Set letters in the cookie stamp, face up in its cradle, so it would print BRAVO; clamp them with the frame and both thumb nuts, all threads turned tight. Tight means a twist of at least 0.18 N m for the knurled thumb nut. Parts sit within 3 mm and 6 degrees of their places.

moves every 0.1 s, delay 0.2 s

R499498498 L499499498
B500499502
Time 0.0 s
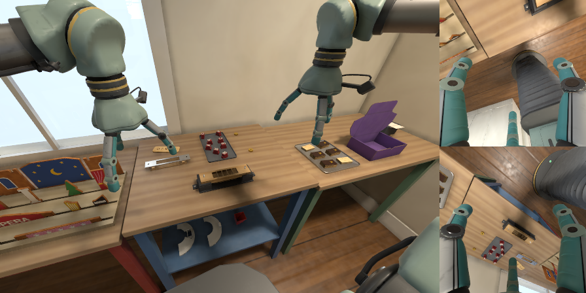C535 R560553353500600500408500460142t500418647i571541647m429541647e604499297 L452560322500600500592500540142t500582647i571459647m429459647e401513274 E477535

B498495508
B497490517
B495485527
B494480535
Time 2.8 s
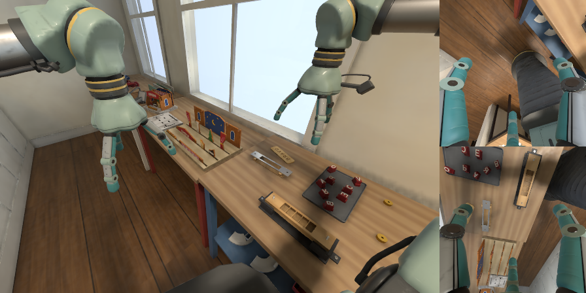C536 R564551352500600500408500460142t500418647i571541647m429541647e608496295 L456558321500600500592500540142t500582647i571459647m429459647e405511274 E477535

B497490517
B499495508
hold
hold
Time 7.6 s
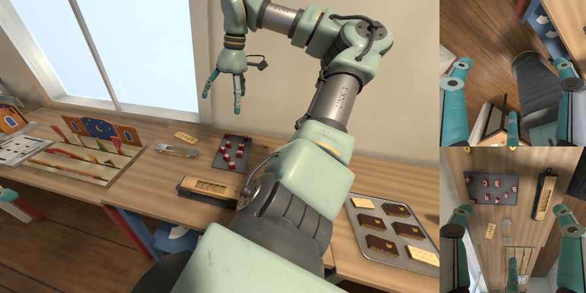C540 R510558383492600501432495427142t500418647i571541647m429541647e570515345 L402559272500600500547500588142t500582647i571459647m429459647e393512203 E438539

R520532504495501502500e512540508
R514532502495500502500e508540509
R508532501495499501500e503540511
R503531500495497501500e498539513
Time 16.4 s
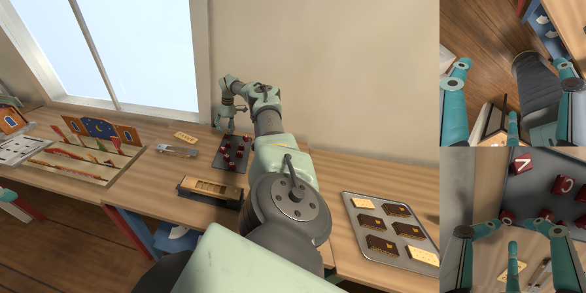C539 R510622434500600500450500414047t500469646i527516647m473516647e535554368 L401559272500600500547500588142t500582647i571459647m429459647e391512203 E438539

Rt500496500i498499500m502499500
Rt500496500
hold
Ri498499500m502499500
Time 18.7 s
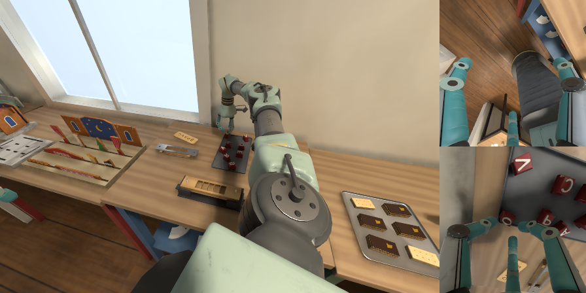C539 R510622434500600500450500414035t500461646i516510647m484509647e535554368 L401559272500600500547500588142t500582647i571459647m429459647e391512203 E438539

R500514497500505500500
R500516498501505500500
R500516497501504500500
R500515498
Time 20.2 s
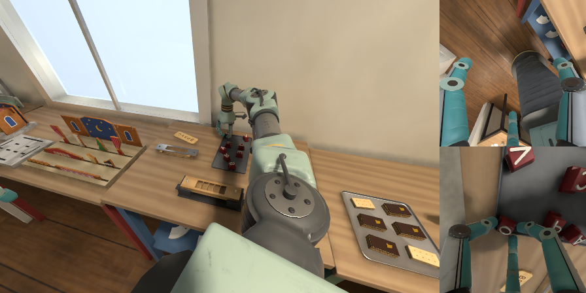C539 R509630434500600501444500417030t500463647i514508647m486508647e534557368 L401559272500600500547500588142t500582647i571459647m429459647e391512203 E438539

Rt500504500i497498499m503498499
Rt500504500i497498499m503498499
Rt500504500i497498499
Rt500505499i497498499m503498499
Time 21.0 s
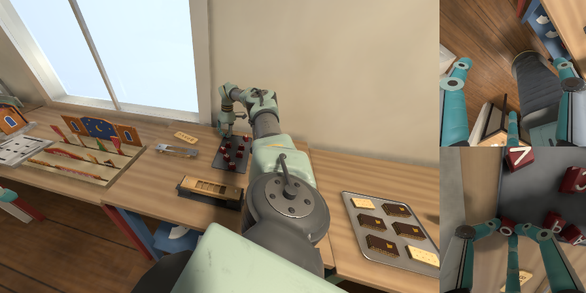C539 R509630434500600501444500417020t500469648i509506646m491506646e534557368 L401559272500600500547500588142t500582647i571459647m429459647e391512203 E438539

hold
R500496498
R500487498
R500476496
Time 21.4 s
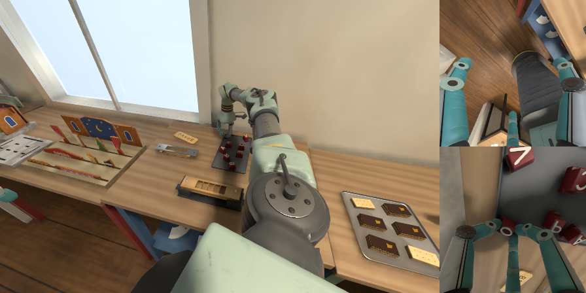C539 R509630434500600501444500417020t500470647i509507646m490507647e534557368 L401559272500600500547500588142t500582647i571459647m429459647e391512203 E438539

R497465487500499500500
R493460474500498500500
R488466457500496500500
R484476444500495500500
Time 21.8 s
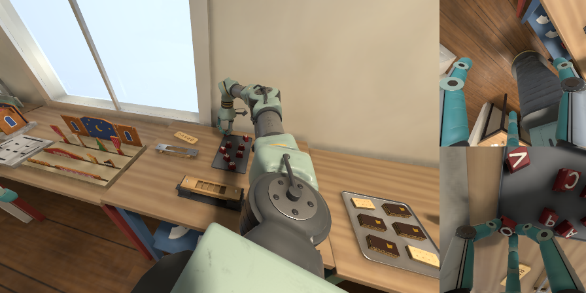C539 R509624433500600500445500417020t500470647i509507646m490507647e536555368 L401559272500600500547500588142t500582647i571459647m429459647e392512202 E438539

R481485434500494500500
R479489429499493500500
R478490427499491501500
R477490427499490501500
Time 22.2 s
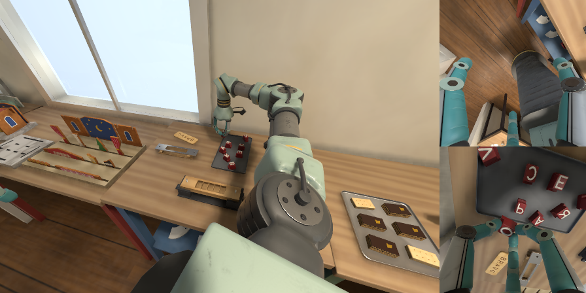C539 R504617417500600501449501414020t500470647i509507646m490507647e550553364 L401559272500600500547500588142t500582647i571459647m429459647e391512203 E438539

R477491427499490501500
R478491426499490500500
R478491426499490500500
R478491426499490500500
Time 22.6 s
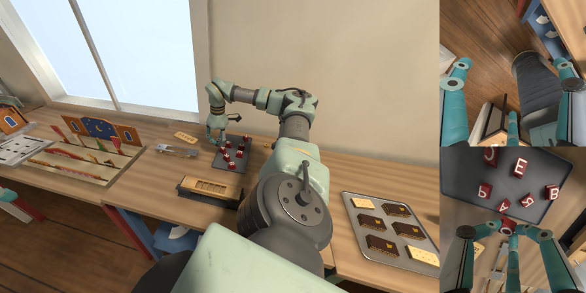C539 R497614396500600501457501410020t500470647i509507646m490507647e558555361 L401559272500600500547500588142t500582647i571459647m429459647e391512203 E438539

R478492427499490500500
R478493427499491500500
R478495427499492500500
R479497429499493501500
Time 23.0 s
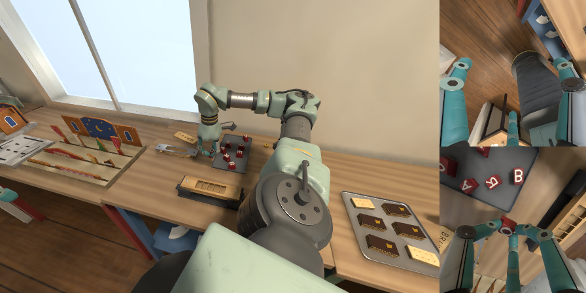C540 R491612374500600500467500406020t500470647i509507646m490507647e561556361 L402559272500600500547500588142t500582647i571459647m429459647e393512203 E438539

R481502435499494501500
R484506443499495501500e473492510 Le500501503
R487509455
R491509466
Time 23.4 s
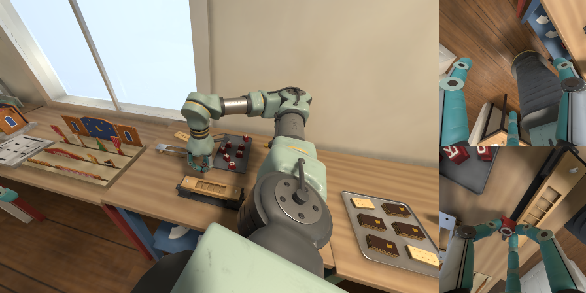C540 R485612354499600500474500403020t500470647i509507646m490507647e556554363 L403559272500600500547500588142t500582647i571459647m429459647e393512203 E438539

R495506479
R498503488500500500500
hold
hold
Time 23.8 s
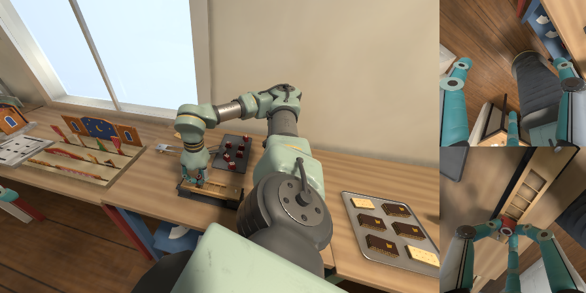C540 R482615344499600500476499403020t500470647i509507646m490507647e549553366 L403559272500600500547500588142t500582647i571459647m429459647e393512203 E438539

hold
hold
hold
R500499499
R500499500
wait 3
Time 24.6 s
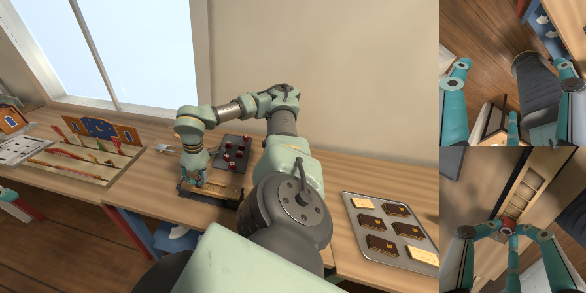C540 R481616343499600500476500403020t500470647i509507646m490507647e548552366 L403559272500600500547500588142t500582647i571459647m429459647e393512203 E438539

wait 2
R500499499500499501500
R500501499
R500503499
R500505499500500501500
R500506499
R500506499
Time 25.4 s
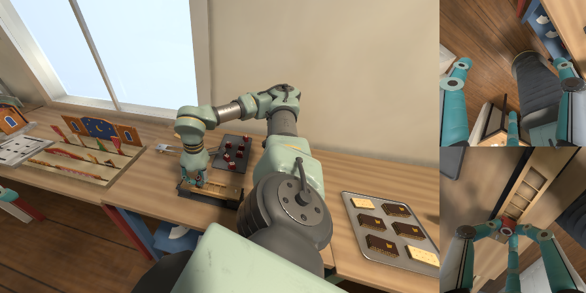C540 R481616343498600500477499403020t500470647i509507646m490507647e549553366 L403559272500600500547500588142t500582647i571459647m429459647e393512203 E438539

R501506498
R501506498
R501506498
R500506499
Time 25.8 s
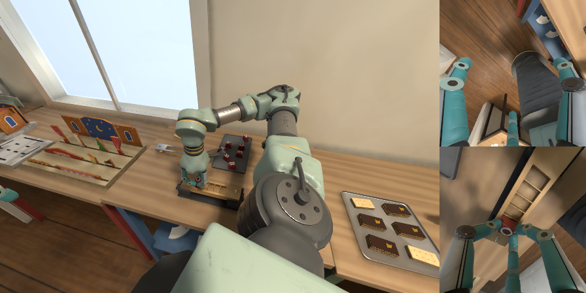C540 R481618344498600499476499403020t500470647i509507646m490507647e549553366 L403559272500600500547500588142t500582647i571459647m429459647e393512203 E438539

R500506499
hold
hold
R500500499500500500500
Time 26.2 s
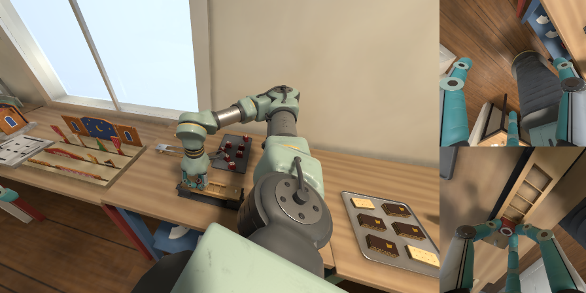C540 R481621343498600499477499403020t500470647i509507646m490507647e549554366 L403559272500600500547500588142t500582647i571459647m429459647e393512203 E438539

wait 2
Rt500497500i502501500m498501500
Rt500498499
Rt500498499
Rt500498499i502501500m498501500
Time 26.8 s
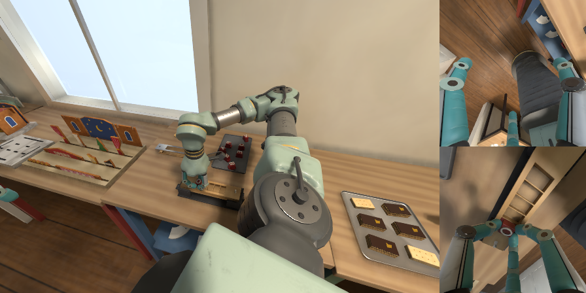C540 R481621344498600499477499403021t500469647i509507646m490507647e548554366 L403559272500600500547500588142t500582647i571459647m429459647e393512203 E438539

Rt500495500i502501500m498501500
Rm498501500
Rt500495500i503500500m498500500
Rm498500500
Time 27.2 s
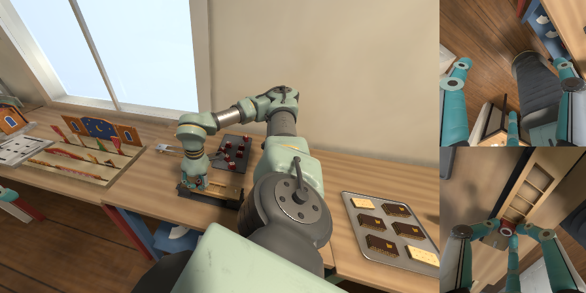C540 R481622344498600499477499403027t500465646i512509646m488508647e549554366 L403559272500600500547500588142t500582647i571459647m429459647e393512203 E438539

hold
hold
Rm499500500
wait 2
R501487498
R503477501
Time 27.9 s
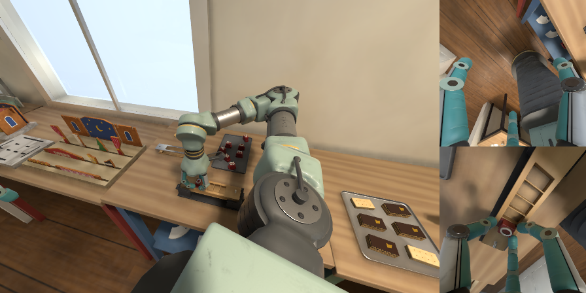C540 R481622344498600499477499403033t500461646i514509646m485509647e549554366 L403559272500600500547500588142t500582647i571459647m429459647e393512203 E438539

R511471513500498500500
R521474529500496500500
R532482544500493500500
R539490555500491500500
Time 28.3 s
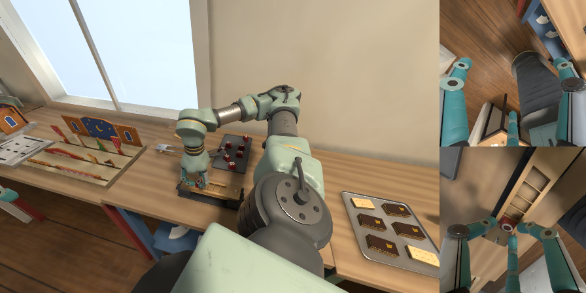C540 R482617344498600499477499403033t500461646i514509646m485509647e550553365 L403559272500600500547500588142t500582647i571459647m429459647e393512203 E438539

R543495560500489499500
R544498561500488499500
R544498562501486499500e528511483
R544499562501486499500
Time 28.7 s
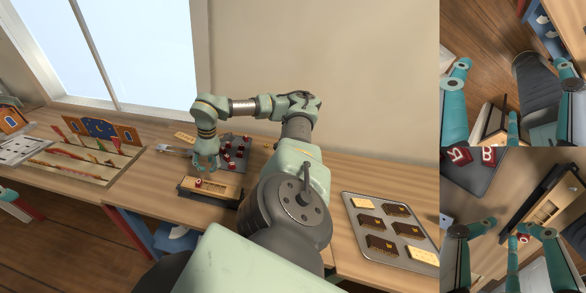C540 R492613359498600499484498401033t500461646i514509646m485509647e563557360 L403559272500600500547500588142t500582647i571459647m429459647e393512203 E438539

R544499562501485499500
R544501561501485499500
R544504562501484499500
R544507562502484500500
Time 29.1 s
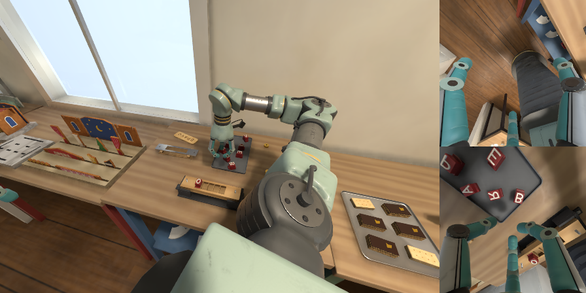C540 R505613378499600498498498400033t500461646i514509646m485509647e572559355 L402559272500600500547500588142t500582647i571459647m429459647e393512203 E438539

R544510561502485500500e497499502
R543511561502486500500e491499506
R543512560501487499500e485499509
R541512559501488499500
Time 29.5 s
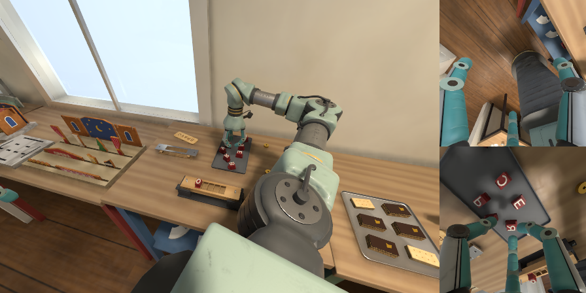C539 R516615397499600499514499401033t500461646i514509646m485509647e572559353 L401559272500600500547500588142t500582647i571459647m429459647e391512203 E438539

R538511553501490499500
R534510547502491499500
R527507537
R521504528502496500500
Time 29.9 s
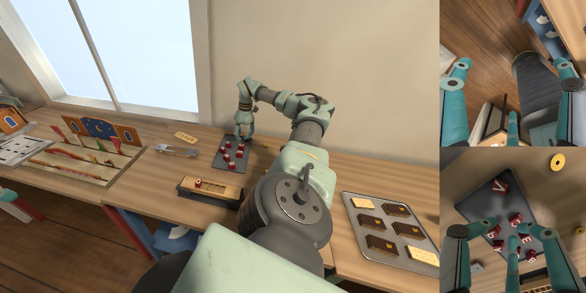C539 R529619415499600498527499404033t500461646i514509646m485509647e567558356 L401559272500600500547500588142t500582647i571459647m429459647e391512203 E438539

R513502516
R507500508501499500500
hold
hold
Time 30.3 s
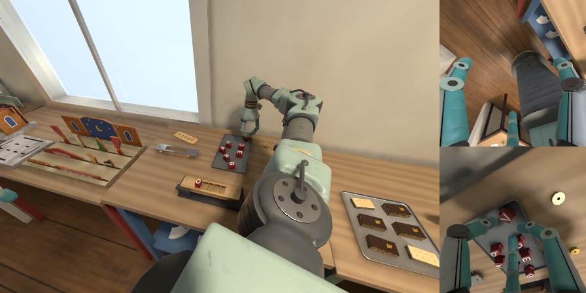C539 R536622426500600499532500405033t500461646i514509646m485509647e561557359 L401559272500600500547500588142t500582647i571459647m429459647e391512203 E438539

hold
hold
R500503498
R501509497
R501514497500499500500
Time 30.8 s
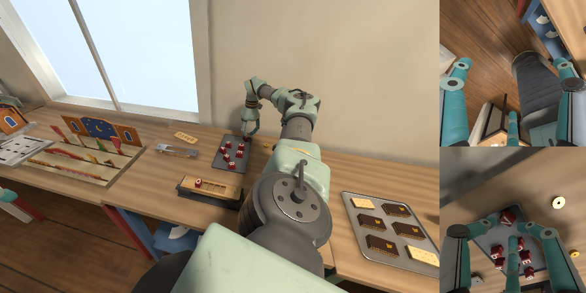C539 R537622427500600500532500405033t500461646i514509646m485509647e560556360 L401559272500600500547500588142t500582647i571459647m429459647e391512203 E438539

R501517497
R500517498
R500515498
R500510498
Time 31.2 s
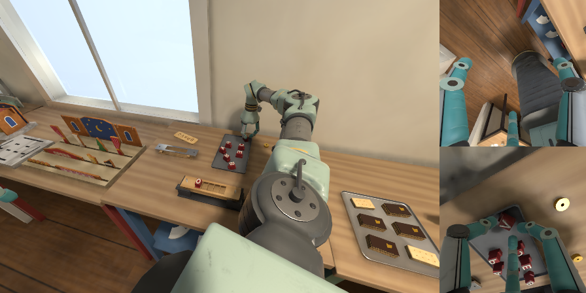C539 R537626426500600500533500406033t500461646i514509646m485509647e560557360 L401559272500600500547500588142t500582647i571459647m429459647e391512203 E438539

R500505498
hold
R501499498
hold
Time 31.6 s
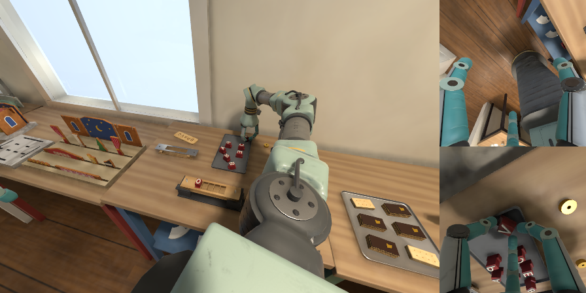C539 R537630426500600500533500406033t500461646i514509646m485509647e559557360 L401559272500600500547500588142t500582647i571459647m429459647e391512203 E438539

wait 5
Rt500502501i498499500m502499500
hold
Rt500502501
Rt500503500i498499500m502498499
Rt500504500i498498500m503498499
Rt500504500
Rt500504500i498498499
